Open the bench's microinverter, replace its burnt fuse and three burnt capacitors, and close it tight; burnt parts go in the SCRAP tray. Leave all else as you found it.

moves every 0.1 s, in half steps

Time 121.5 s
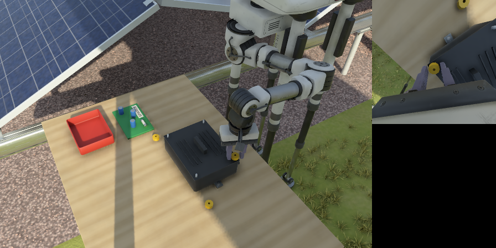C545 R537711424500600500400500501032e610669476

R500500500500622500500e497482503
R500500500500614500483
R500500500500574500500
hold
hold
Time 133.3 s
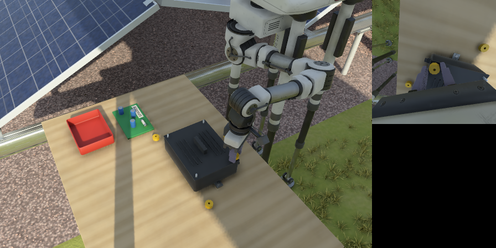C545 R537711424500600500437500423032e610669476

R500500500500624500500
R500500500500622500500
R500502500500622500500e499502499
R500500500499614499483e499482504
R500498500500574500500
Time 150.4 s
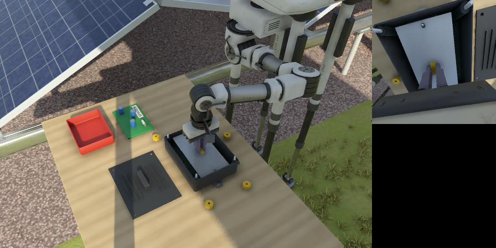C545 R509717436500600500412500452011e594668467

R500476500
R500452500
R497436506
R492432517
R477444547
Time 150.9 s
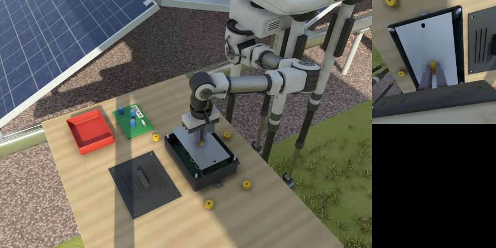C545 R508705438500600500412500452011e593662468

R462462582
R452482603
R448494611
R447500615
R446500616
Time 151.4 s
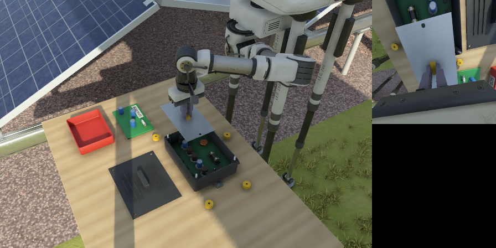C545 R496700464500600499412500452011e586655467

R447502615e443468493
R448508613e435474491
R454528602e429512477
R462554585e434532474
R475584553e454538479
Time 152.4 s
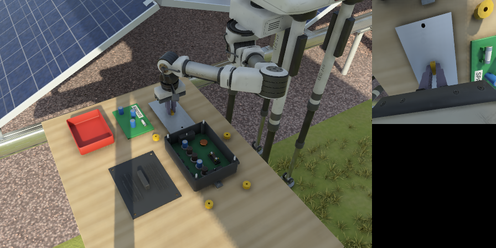C545 R482727495500600500412500452011e566662459

R500516500
hold
hold
hold
hold
hold
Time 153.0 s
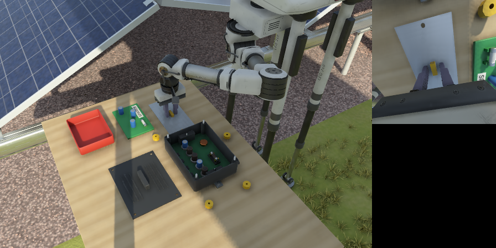C545 R482729495500600500412500452028e566663459

hold
R500478500
R501454499
R507422490
R513402477500500500493
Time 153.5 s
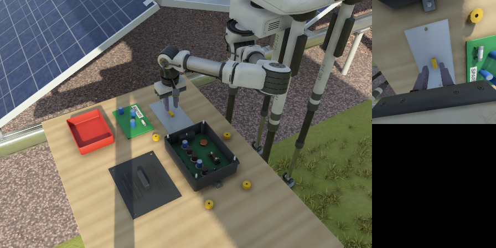C545 R483717493500600500412500452028e568659460

R528406455
R543428434
R557460413
R563484403
R566496397
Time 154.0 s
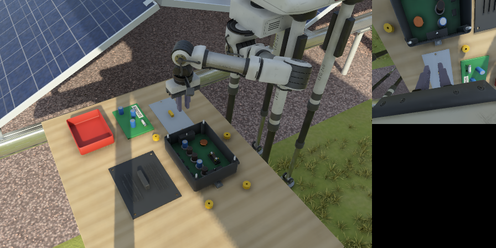C545 R496704473499600500412500452021e584658465

R566500397
R568500399
R566500400e549496527
R566504400e543482530
R565510402e536494523
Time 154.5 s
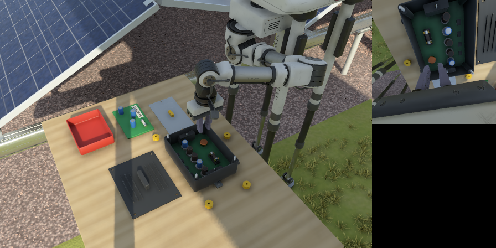C545 R514704446500600500412500452021e599661471

R555526415
R542540435
R523542464
R508534488
R501520499
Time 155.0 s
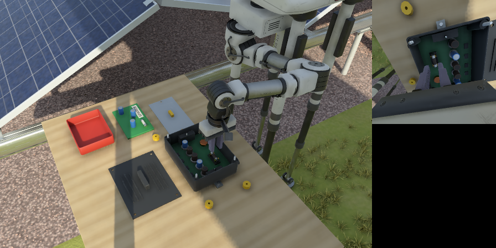C545 R522713434500600500412500452021e604666472

hold
hold
hold
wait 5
R499516499
R497530500
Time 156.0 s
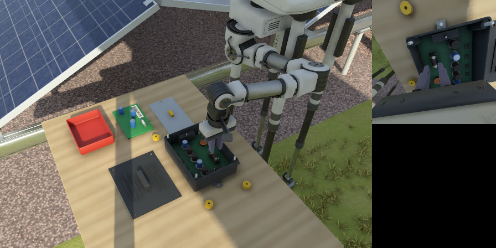C545 R522715434500600500412500452021e604667472

R497536500
R500534500
R500530500
R500524500
R500514500
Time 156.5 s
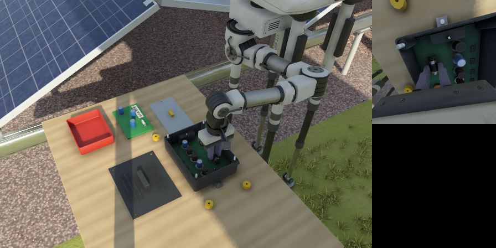C545 R521723434500600500412500452021e604671472

hold
R500500500
R500500500500502500479
hold
R500500500500500500500
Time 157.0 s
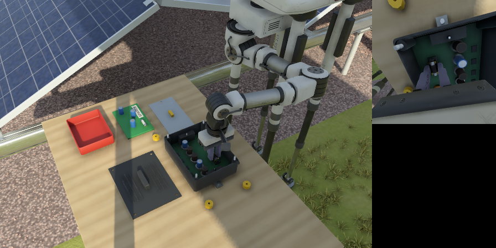C545 R521724434500600500412500453012e604672472

hold
hold
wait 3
R500488500
R500478500
R500472500
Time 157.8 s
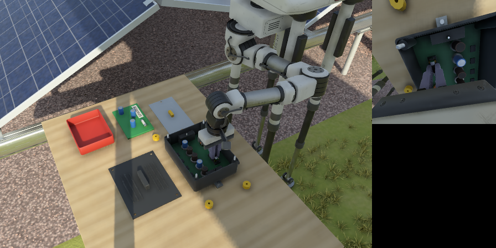C545 R521722434500600500412500452008e604671472

R500478500
R500488500
R500496500
hold
hold
R500480500
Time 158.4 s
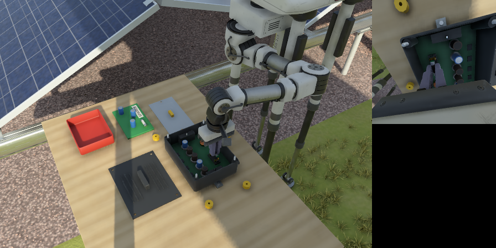C545 R521719434500600500412500452008e604669472

R496456502
R476438505
R451436511
R420452518
R396474526
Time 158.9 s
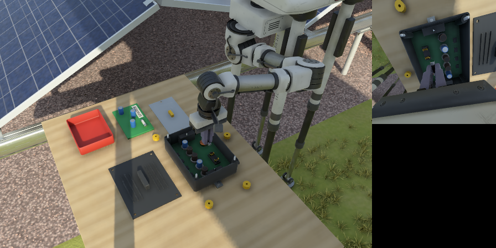C545 R512705437500600500412500452008e595662469

R383490528
R382498529
R382500529
R381500528
R382502526500498500500
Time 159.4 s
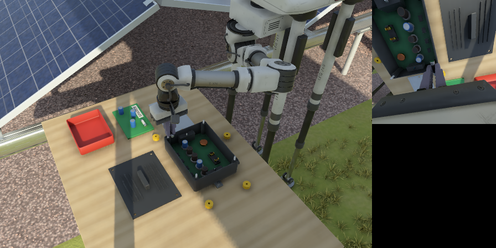C545 R483704444500600500412500452008e569658461

R383500528
R383500528
R382500529
R382500529499500501500
R381500528
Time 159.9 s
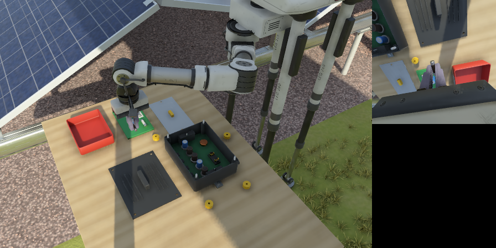C545 R449704452501600500413501452008e538658461

R382500526
R385506526
R392522525
R407542523
R440570512
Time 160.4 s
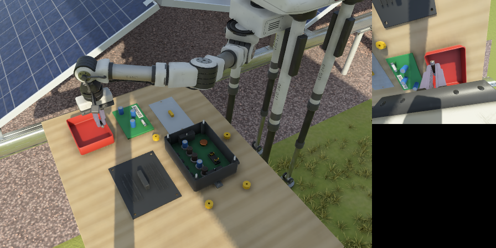C545 R420708460501600500413501451008e509662472

R472586504
R493582499500498503500
R500566500
R501546499
R500530500500500500513
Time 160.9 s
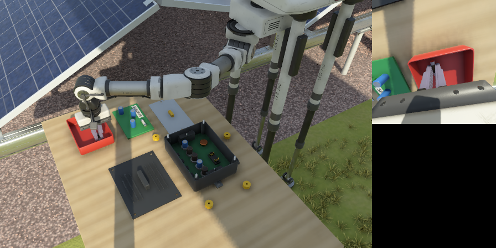C545 R417727461500600500413500451008e507671471

R500514500
hold
hold
hold
hold
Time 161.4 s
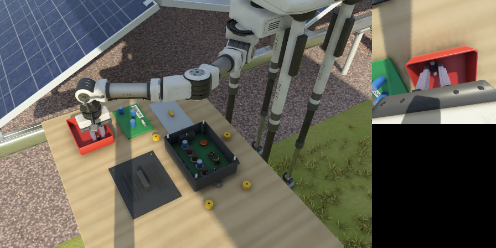C545 R417729461500600500413500451021e507672470

hold
hold
hold
R500480500
R501460499
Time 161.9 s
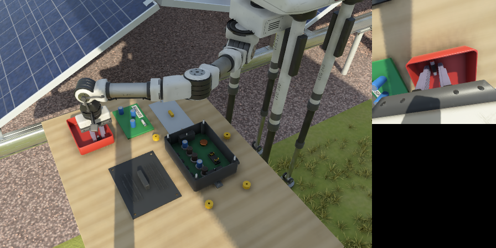C545 R417727461500600500413500451021e507671470

R507442504
R519436509
R549446524
R579462536
R599480544500502500500
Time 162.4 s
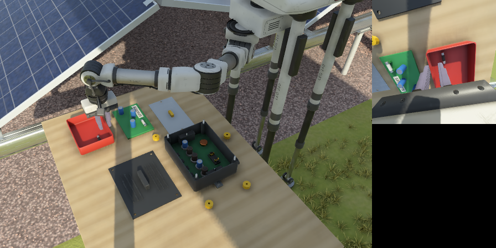C545 R424714464500600500413500451021e517663467

R603494548501502499500
R605502549
R601504548
R583506540
R563508529
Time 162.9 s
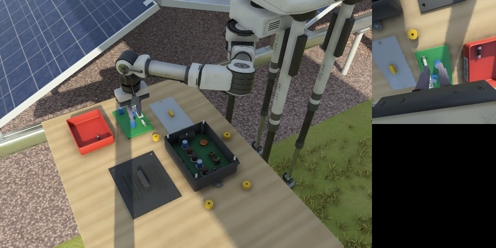C545 R450713476499600499413499451021e541659460

R536514517
R514516508
hold
R500504500
hold
hold
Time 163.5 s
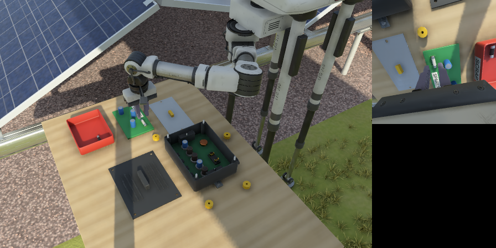C545 R456716479500600500413500451021e545660460

hold
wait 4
R500514500
R500530503500502500500
R500538503
R500536503
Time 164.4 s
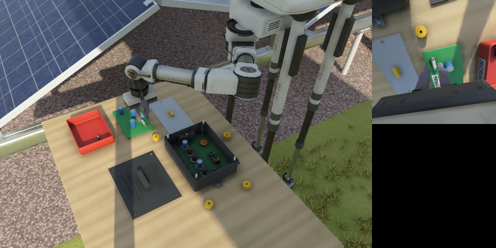C545 R456721479500600500412500452021e545663459

R499532501
R500526500
R500514500
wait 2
R500500500500500500479
hold
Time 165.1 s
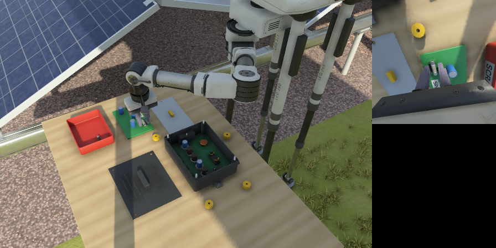C545 R456726479500600500412500452021e545665458

hold
hold
hold
hold
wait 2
R500480500
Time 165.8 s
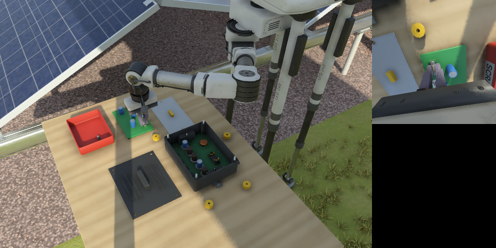C545 R456726479500600500412500452009e545665458

R501456499
R510428493
R522410485
R544418470
R567440455
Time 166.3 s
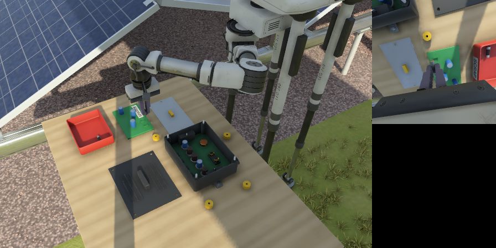C545 R461708476500600500412500452009e551657460

R585468442
R593488436
R596498436
R596500436
R594500435
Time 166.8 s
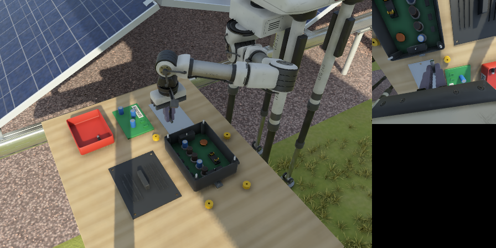C545 R485704459499600500412500452009e575659462

R594500435
R594500435
R596502436
R596510436
R589518438499500499500
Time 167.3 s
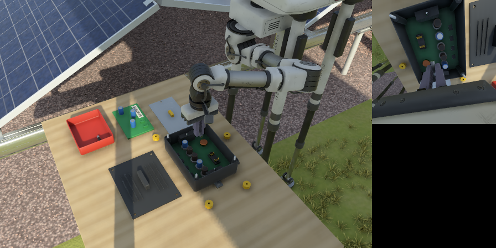C545 R510704442500600500412500452009e596664468

R569538453
R546552469
R522550485
R507536496
R500520500
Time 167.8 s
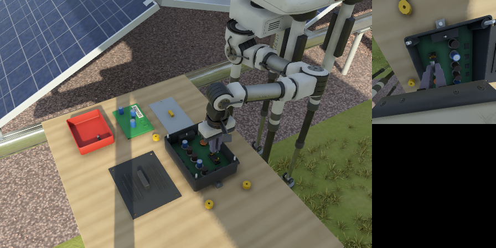C545 R521715435500600500412500452009e603670471

hold
hold
hold
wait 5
R500512500
R500524500
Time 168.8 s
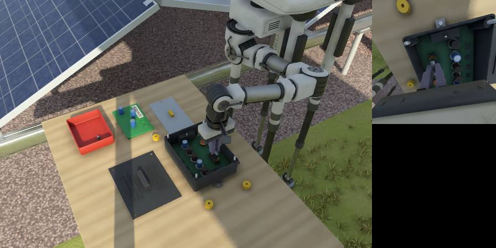C545 R521717435500600500412500452009e603671471

R501526499
R501522499
R501520501
R500516500
R500510500
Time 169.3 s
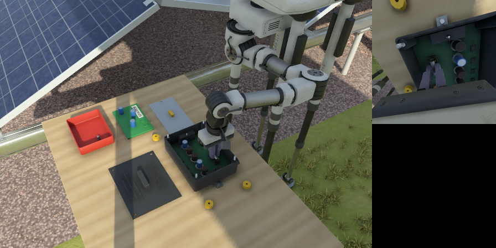C545 R521723435500600500412500452009e604674471

hold
hold
hold
R500508500
R500516500
R500520500
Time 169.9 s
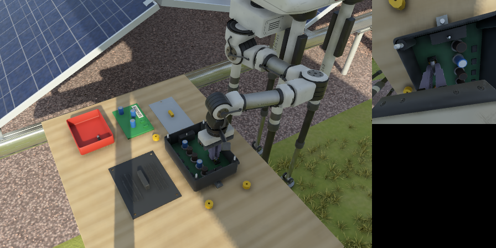C545 R521724435500600499412500452009e604675471

R500526500
hold
R500528500
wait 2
R500518500
R500510500
R500502500
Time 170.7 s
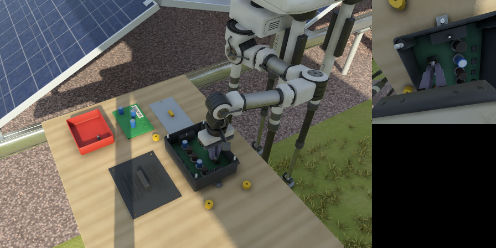C545 R521724435500600500412500452009e604675471

R500496500
hold
hold
R500496500500500500512
hold
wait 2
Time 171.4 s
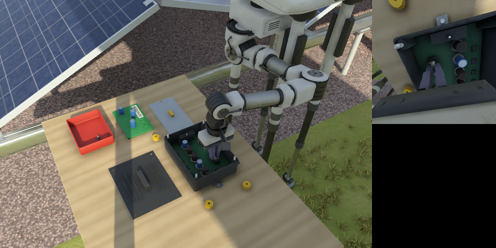C545 R521724435500600500412500452014e604674471

hold
hold
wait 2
R500500500
R500496500
R500480500
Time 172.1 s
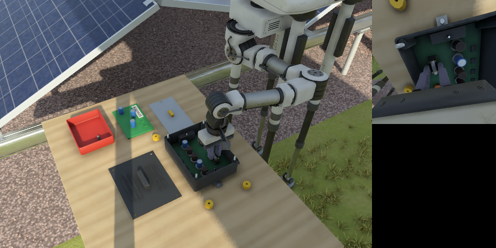C545 R521722435500600500412500452021e604674471

R496462499
R477454498
R453458497500500500509
R431476495
R422492495
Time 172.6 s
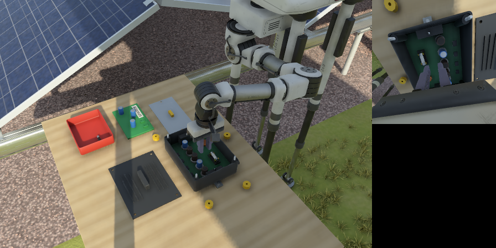C545 R512713434500600500412500452021e596669467

R440506496
R469510498
R490508499
hold
hold
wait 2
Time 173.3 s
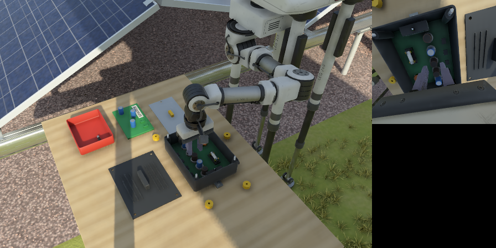C545 R504715434500600500412500452030e589669464

hold
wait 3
R499512501
R499522501
R500528500
R500530500
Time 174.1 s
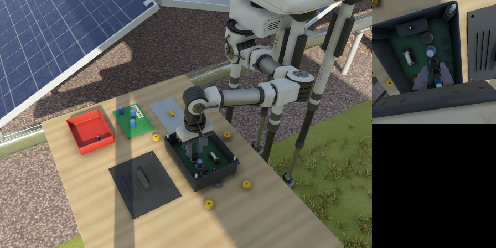C545 R504718434500600500412500452030e589670464

R500526500
R500520500
R500510500
R500504500
hold
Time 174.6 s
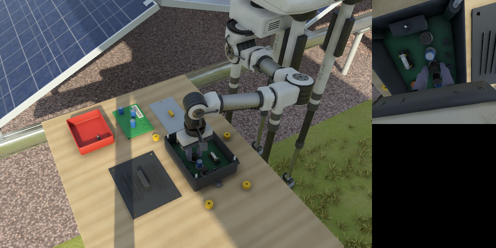C545 R504723434500600500412500452030e590672464

R500500500501500501480
hold
R500500500500500500500
hold
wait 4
R500490500
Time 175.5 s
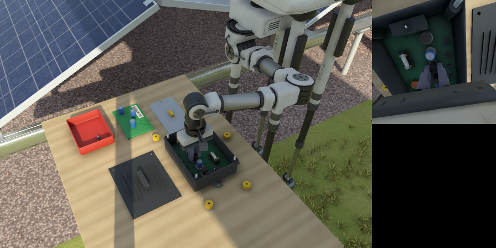C545 R504723434500600500412500452018e590673464

R500478500
R500468500
R500472500
R500486500
R500496500
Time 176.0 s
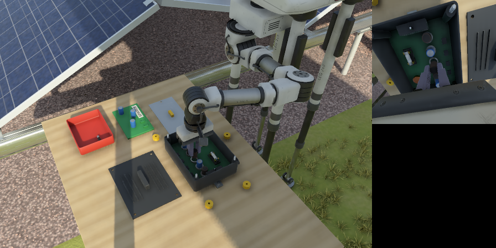C545 R504717434500600500412500452018e589670464

hold
hold
R500480500
R499458501
R490436505
R476430508
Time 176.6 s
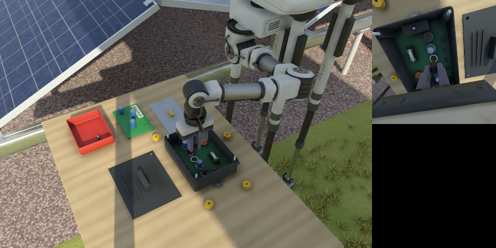C545 R504711434500600500412500452018e588666464

R445440520
R415460532
R397480540
R391494543
R390500544
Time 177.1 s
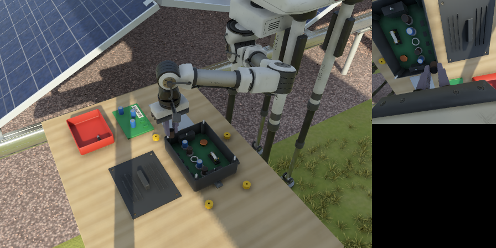C545 R482700443500600500412500452018e569659461

R390500544
R388500543500498500500
R390500542
R390500542
R390500542
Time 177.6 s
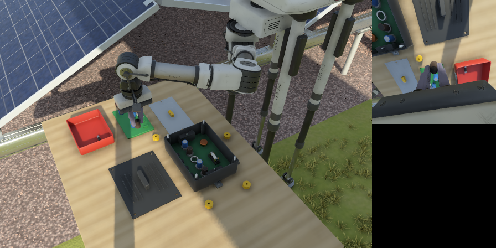C545 R452700454501600500413501451018e541658461

R388500543
R388500543
R390502542
R392506542
R401522538500500503500
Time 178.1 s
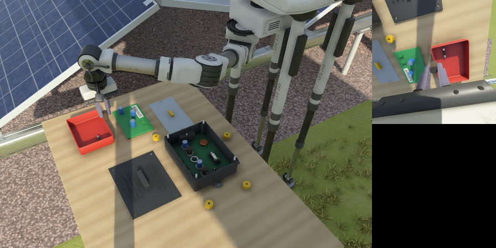C545 R423701466501600501413501451018e512659471

R418544532
R447570519499498501500
R475586506
R493580502
R500562500
